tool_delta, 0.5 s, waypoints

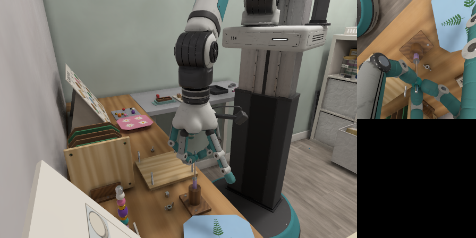R 33 303 474, 0 100 0, -94 0 -34, 11, tips 0 -14 132, 104 -34 137, 8 11 133, -8 11 133, -104 -34 137. Camera 444, -1 38 92, 100 2 0

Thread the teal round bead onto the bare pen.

R500500554500500500497t500501499i504499497m499498498r500498499l497499497
